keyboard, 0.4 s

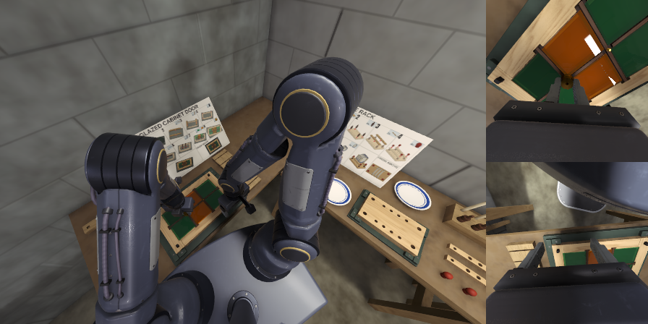R -31 634 240, 0 100 0, -71 0 -70, 91. L -259 729 244, 0 100 1, 100 0 -1, 23. Base. Camera 768, 0 81 58, 100 0 0

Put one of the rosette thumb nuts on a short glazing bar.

L> f1 e50 j1 x8
